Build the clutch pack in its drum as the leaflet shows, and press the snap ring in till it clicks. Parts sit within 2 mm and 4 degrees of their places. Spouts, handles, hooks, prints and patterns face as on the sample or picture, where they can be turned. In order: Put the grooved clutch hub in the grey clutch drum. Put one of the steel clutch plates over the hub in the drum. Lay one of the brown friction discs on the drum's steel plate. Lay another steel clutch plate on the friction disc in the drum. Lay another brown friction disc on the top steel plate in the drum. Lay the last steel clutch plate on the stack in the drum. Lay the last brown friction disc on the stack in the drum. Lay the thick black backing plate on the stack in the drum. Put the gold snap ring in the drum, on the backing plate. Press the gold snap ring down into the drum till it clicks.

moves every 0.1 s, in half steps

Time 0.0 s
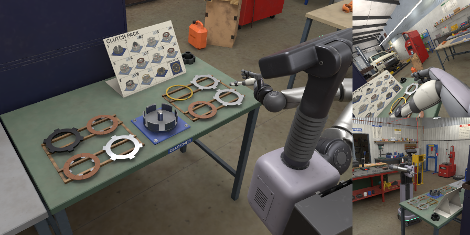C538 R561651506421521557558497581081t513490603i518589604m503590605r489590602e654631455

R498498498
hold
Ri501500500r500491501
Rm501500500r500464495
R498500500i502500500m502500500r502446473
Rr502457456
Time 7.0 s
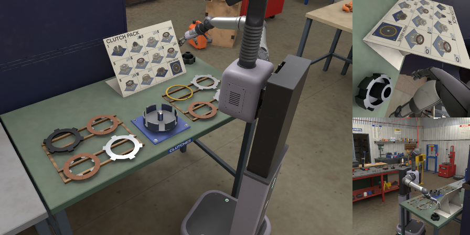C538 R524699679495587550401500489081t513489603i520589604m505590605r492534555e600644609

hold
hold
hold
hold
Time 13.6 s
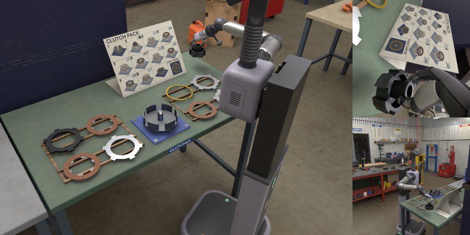C538 R538695663498587549400500495030t515518604i521561605m505561605r492536547e622664601

R546486396502500500500
R531488385t499532487
R512490371500496500500
R495490363
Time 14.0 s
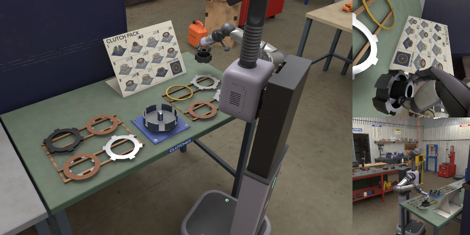C538 R544695645497587550400500495030t513518604i521561605m505561605r492536547e629678591

R479492361500494498500e517528470
R469492366500494498500e508516485
R455494380500494500500
R443494395500494500500
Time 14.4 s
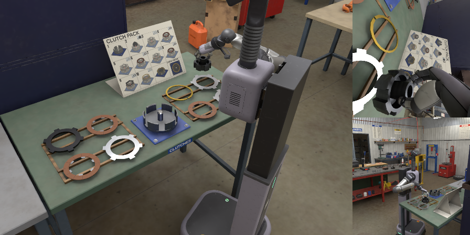C538 R540694623496586550400500493030t513518604i521561605m505561605r492536547e631681587

R431494410500494500500
R422494421500494500500
R417494428500494500500
R417494432500494500500
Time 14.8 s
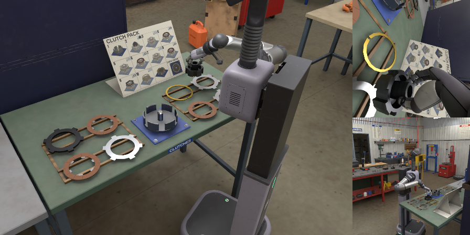C538 R529694611495586550401500490030t513518604i521561605m505561605r492536547e625669597

R417494432500494500500
R417494434
R417494432500494502500
R417494430500494502500e366364509
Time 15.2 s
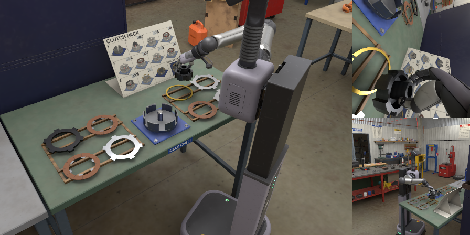C538 R513694599494586550401501486030t513518604i521561605m505561605r492536547e608642607

R417494428500494502500e364392497
R418494426500494500500
R420494425500494500500
R422494423498494500500
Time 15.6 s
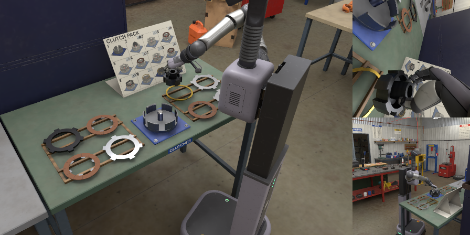C538 R499695587492586550401501483030t513518604i521561605m505561605r492536547e584625605

R422492423498494502500
R424492423500494502500
R424492423
R426494423500494502500
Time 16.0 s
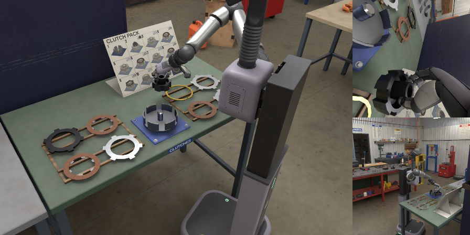C538 R486695575491587549402501480030t513518604i521561605m505561605r492536547e565620600

R430492426
R435492430500494500500
R448492442e437504465
R459492453e453508473
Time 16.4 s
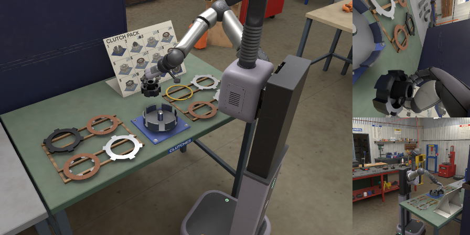C538 R474695563489587548403501477030t513518604i521561605m505561605r492536547e551619592

R475494471e472506483
R488492483500498502500e485500488
Re496498496
R501492494
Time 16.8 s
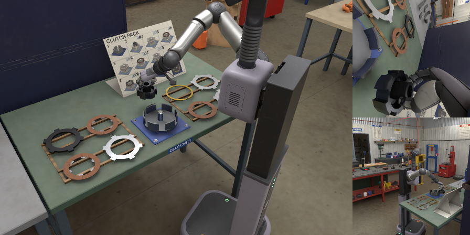C538 R471695560489587548403500477030t513518604i521561605m505561605r492536547e547620590

hold
hold
B499501500
B492504500
